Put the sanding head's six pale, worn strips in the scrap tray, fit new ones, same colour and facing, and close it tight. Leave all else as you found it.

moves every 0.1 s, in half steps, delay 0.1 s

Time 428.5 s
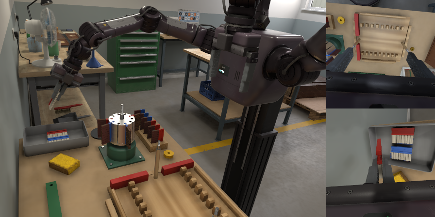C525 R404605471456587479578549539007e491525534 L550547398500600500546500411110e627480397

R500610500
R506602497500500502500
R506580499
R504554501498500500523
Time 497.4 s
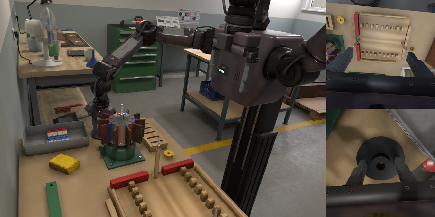C525 R446648489500600500404500528058e489541538 L550547398500600500546500411110e627480397

hold
R502498502500500500460
R502498502500500500490
R502496502500500500490
R502488502500500500490
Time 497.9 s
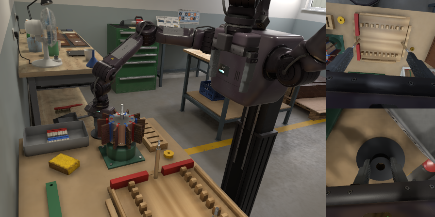C525 R446648488500600500404500528039e489541538 L550547397500600500546500411110e627480397

R502476502
R502468500
R502468500
R502478502
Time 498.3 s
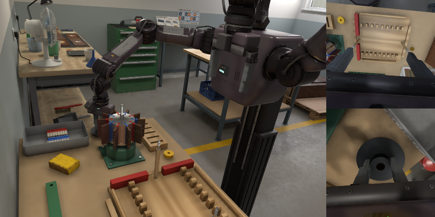C525 R446644488500600500404500528039e489539539 L550547398500600500546500411110e627480397

hold
hold
hold
hold
hold
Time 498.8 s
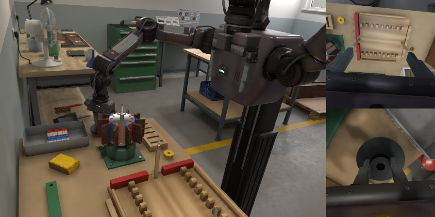C525 R446642489500600500404500528039e489538540 L550547398500600500546500411110e627480397

hold
hold
R504498501
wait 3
R502460502
R502422502
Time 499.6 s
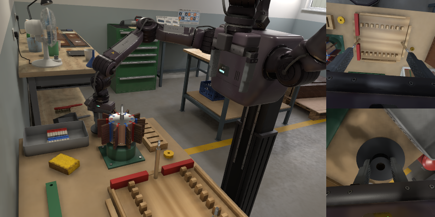C525 R447641489501600500404500528039e489536541 L550547397500600500546500411110e627480397

R502400500
R506394499500500500500
R509390494
R514392487e513446494
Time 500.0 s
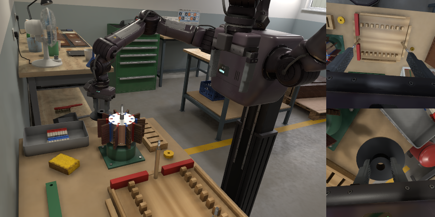C525 R447619488500600500404500528039e491525545 L550547398500600500546500411110e627480397

R523400471e516438479
R536408455e520436466
R548424440e519446458
R556438431e520452452
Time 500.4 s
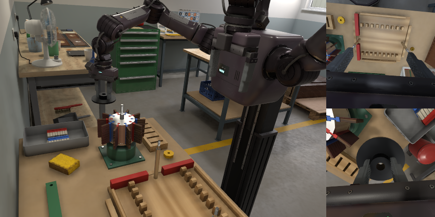C525 R453598481500600500404500528039e496512540 L550547398500600500546500411110e627480397

R561452424e521460445
R563460421e522464441
R565466421e525468438
R561472424e522480441
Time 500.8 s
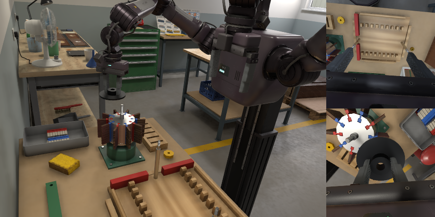C525 R466588463500600500404500528039e501503528 L550547397500600500546500411110e627480397

R547500445
R527526469
R510524490
R502506502
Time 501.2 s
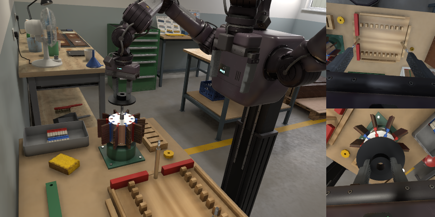C525 R475590452500600501404500528039e501504521 L550547397500600500546500411110e627480397

hold
hold
hold
hold
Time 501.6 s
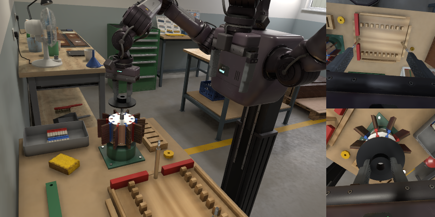C525 R475590452500600500404500528039e501504521 L550547397500600500546500411110e627480397

R500506502
R500514502
R500520502
R501524504
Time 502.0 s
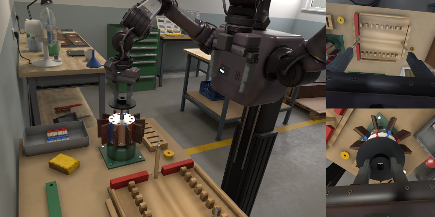C525 R474592452500600500404500528039e501505521 L550547397500600500546500411110e627480397

R503530504
R503534504
R502536502
R500538502
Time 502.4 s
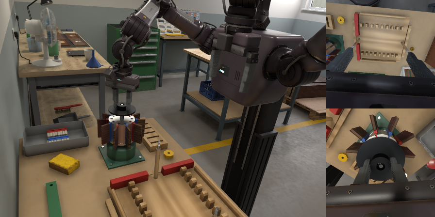C525 R474600452500600500404500528039e498510520 L550547397500600500546500411110e627480397

R500532502
R502524502
R503512504
R503502504
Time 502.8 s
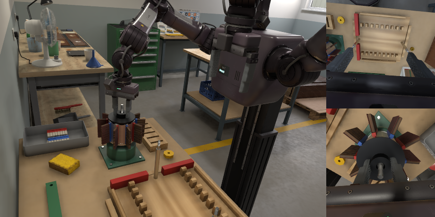C525 R474607452500600500404500528039e497513520 L550547397500600500546500411110e627480397

hold
hold
R502498502500500500519
hold
hold
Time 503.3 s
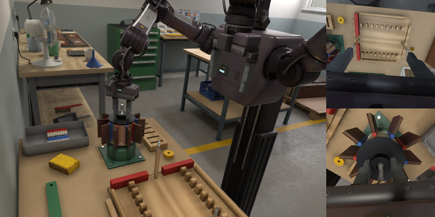C525 R474607452500600500404500528039e497513520 L550547397500600500546500411110e627480397

hold
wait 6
R501500504
hold
hold
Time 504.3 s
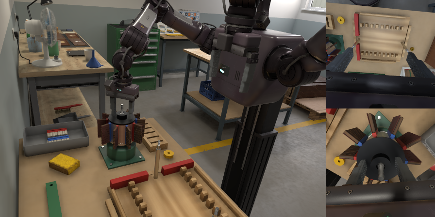C525 R474607452500600500404500528057e497513520 L550547397500600500546500411110e627480397

hold
R500460502
R501424506
R499432518
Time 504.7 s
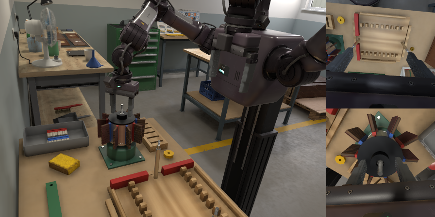C525 R474599452500600500404500528057e499509521 L550547397500600500546500411110e627480397

R495462538500500500492
R485490572e498488555
R478508602
R474516616
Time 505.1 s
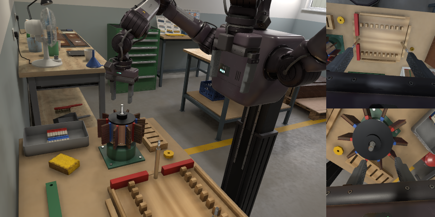C525 R472595463500600500404500528050e499506529 L550547397500600500546500411110e627480397

R477518618
R478520614
R477528610
R479548599
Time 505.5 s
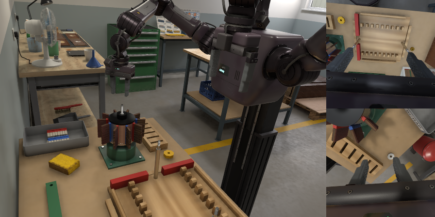C525 R465601492500600499404500528049e500509556 L550547398500600500546500411110e627480397

R483570586e498548555
R489590561e489564541
R493604538e481576520
R497612517e478578504
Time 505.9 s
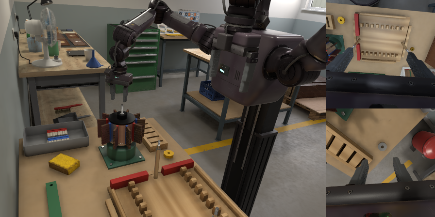C525 R462617506500600500404501528049e499519565 L550547398500600500546500411110e627480397

R501612506e477574488
R504596499
R504572497
R504540499e495524493
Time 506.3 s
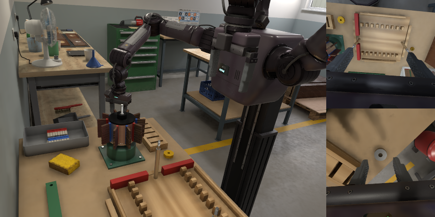C525 R462642507501600500404500528049e494535563 L549547398500600500546500411110e627479396

Re498514498
hold
hold
hold
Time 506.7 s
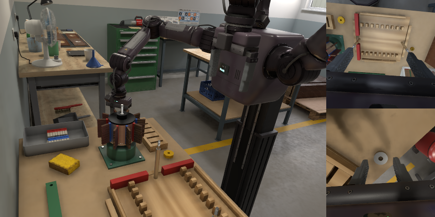C525 R462643507500600500404500528049e494537563 L550547398500600500546500411110e627479396

hold
R502498498
R502498498
hold
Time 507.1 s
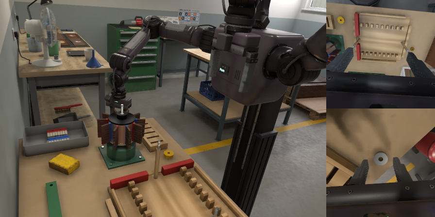C525 R462643507500600500404500528049e494537563 L550547398500600500546500411110e627479396

R502498500
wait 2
R502514502
R502528502
R502528502
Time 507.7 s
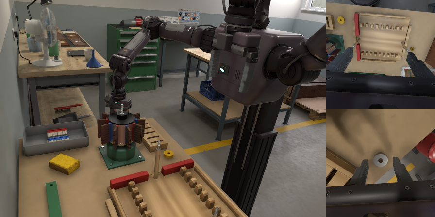C525 R462647507500600500404500528049e494538562 L550547398500600500546500411110e627479396

R500518500
R502508502
hold
hold
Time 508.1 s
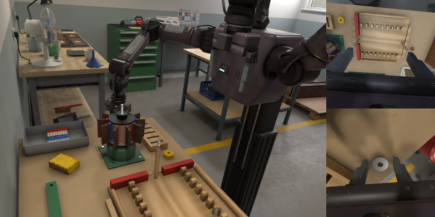C525 R462650507500600500404500528049e493540561 L550547398500600500546500411110e627479396

R502498500500500500460
R502498500500500500460
R502500500500500500460
hold
R502498502500500500460
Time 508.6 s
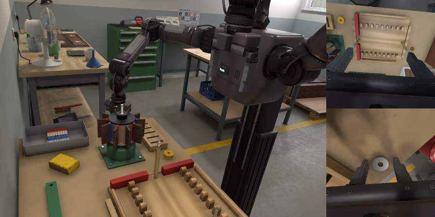C525 R462650507500600500404500528035e493540561 L550547398500600500546500411110e627479396

R502498502500500502470
R502496500
R502488500
R502478500
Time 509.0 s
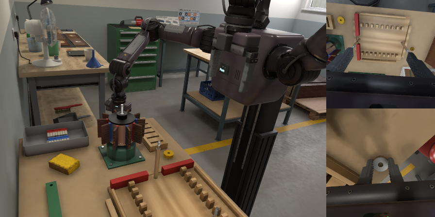C525 R462649507500600500404500528029e494539562 L550547398500600500546500411110e627479396

R502470500
R502468502
R504480501
hold
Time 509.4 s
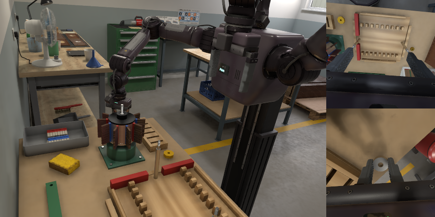C525 R462643507499600500404499528029e494537564 L550547398500600500546500411110e627479396

R502498500
hold
R502492500
R502458500
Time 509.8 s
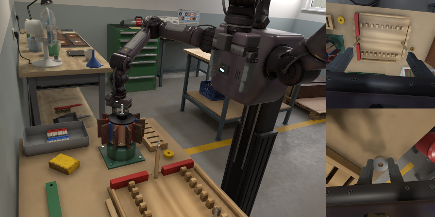C525 R462643507500600500404500528029e494537563 L550547398500600500546500411110e627479396

R502420500
R502396502
R504386499e514454512
R506384489e509452496
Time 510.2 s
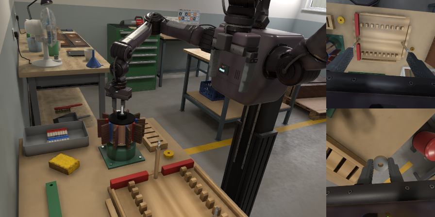C525 R462625507499600500404499528029e498529568 L550547398500600500546500411110e627480397

R509386474e506440477
R513398449e504424453
R517414426e502424433
R522436407e497438417
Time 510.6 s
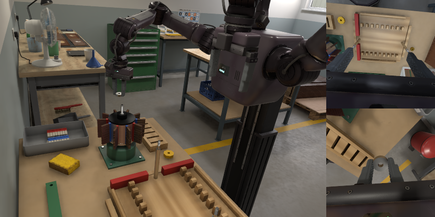C525 R463604501500600500404500528029e499518564 L550547398500600500546500411110e627480397

R526456396e492460410
R529470389e498466401
R527476389e504470398
R527476389e506482397
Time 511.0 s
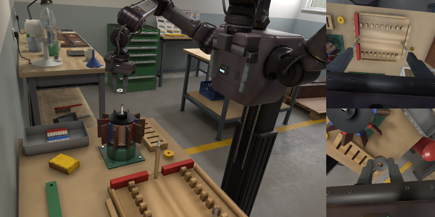C525 R469593475500600501404500528029e499505539 L550547397500600500546500411110e627480397

R527480393e508494401
R521496415e508506419
R514510443e502514445
R507510474e499512470
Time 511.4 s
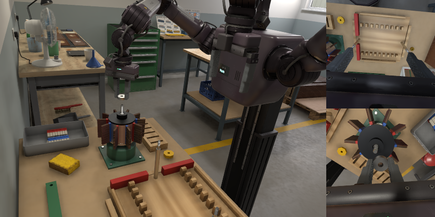C525 R474591453500600501404500528029e500506521 L550547397500600500546500411110e627480397

Re500504490
R501500506
hold
hold
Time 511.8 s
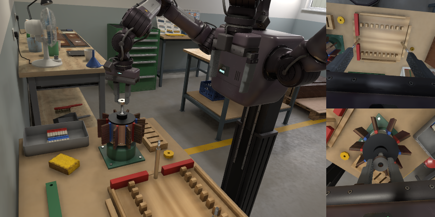C525 R474592451500600500404500528029e500506521 L550547397500600500546500411110e627480397

hold
R501500504
hold
hold
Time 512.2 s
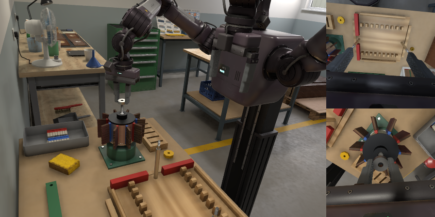C525 R474592451500600500404500528029e500506521 L550547397500600500546500411110e627480397

hold
R501504504
R501512504
R503518504
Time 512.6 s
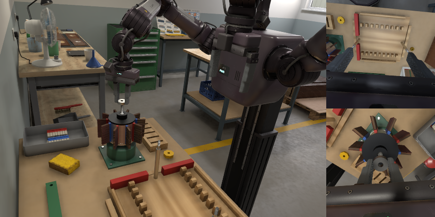C525 R474593452500600500404500528029e500506521 L550547397500600500546500411110e627480397

R503520504
R500526502
R500530502
R502528502
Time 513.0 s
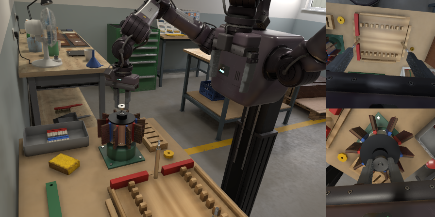C525 R474598452500600500404500528029e499509521 L550547397500600500546500411110e627480397

R502520502
R503510504
R503502504
hold
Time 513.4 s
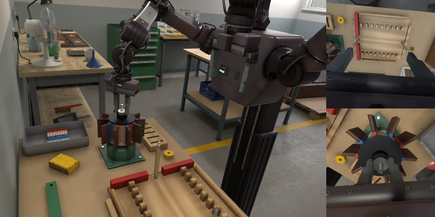C525 R474602452500600500404500528029e498511521 L550547397500600500546500411110e627480397

hold
R500498502500500498521
hold
hold
hold
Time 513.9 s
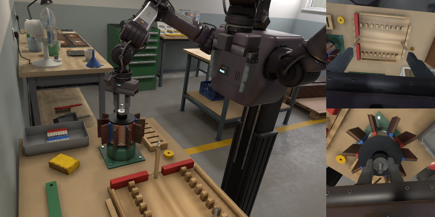C525 R474602452501600500404501528029e497511521 L550547397500600500546500411110e627480397

hold
hold
hold
hold
R502460502
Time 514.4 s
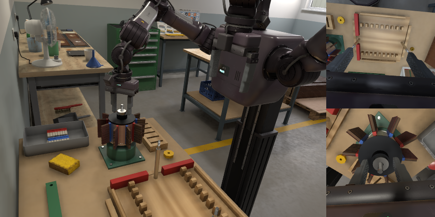C525 R474602452500600500404500528050e497511521 L550547397500600500546500411110e627480397

R509426502500496500506
R543440504500478500500
R583474507500458500500
R603504508500446500500e509480515
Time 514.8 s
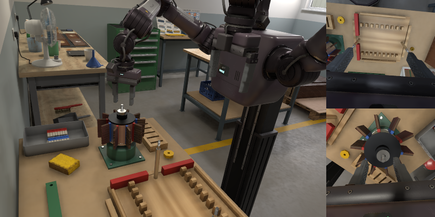C525 R478592452500600500402500521056e500506522 L550547397500600500546500411110e627480397

R609524509500440500500
R609534509500440500500
R607542507500442500500
R598558504500446500500
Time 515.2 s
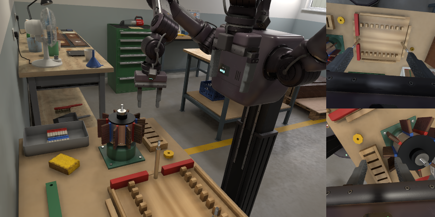C525 R504597453500600500404500471056e501503524 L550547397500600500546500411110e627480397

R584574505500454498500
R564590505500468498500
R542604505500480500500
R519612505500490500500e487556453
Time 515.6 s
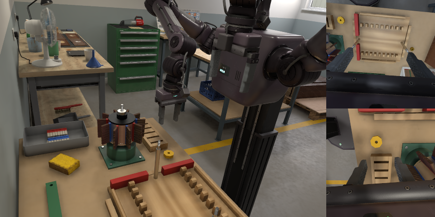C525 R521615454500600500418500443056e499511514 L550547397500600500546500411110e627480397

R507610503498496498500e489560461
R502594502
R501570504
R501538504
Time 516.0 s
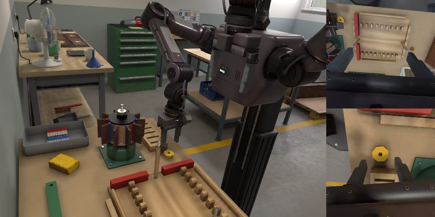C525 R523638454500600500420500440056e497524507 L550547397500600500546500411110e627480397

hold
hold
hold
hold
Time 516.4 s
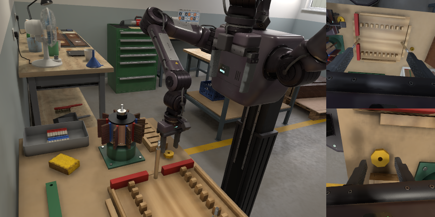C525 R523641454500600500420500441056e497525506 L550547397500600500546500411110e627480397

hold
R501520504
R501538504
R503538504
R502528502
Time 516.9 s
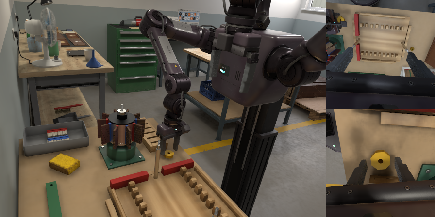C525 R523646454500600500420500441056e497528505 L550547397500600500546500411110e627480397

R501514504
hold
hold
R500498502500500500460
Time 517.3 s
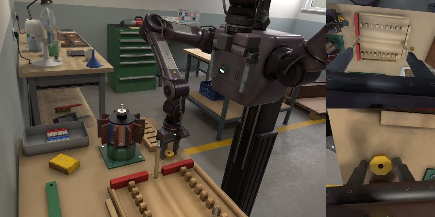C525 R523650454500600500420500441056e497530504 L550547397500600500546500411110e627480397

R500498502500500500460
R500498502500500500460
hold
R500500502500500500460
R500500502500500500460
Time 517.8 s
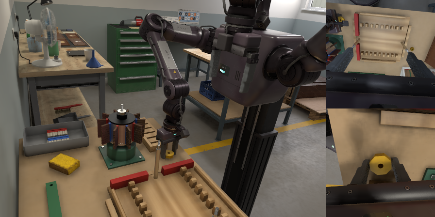C525 R523649454500600500420500441040e497530504 L550547397500600500546500411110e627480397

R502498502
R502490502
R500478502
R501472504
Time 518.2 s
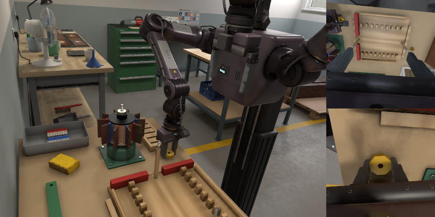C525 R523649454500600500420500441039e497530504 L550547397500600500546500411110e627480397

R501470504
R500480502
hold
hold
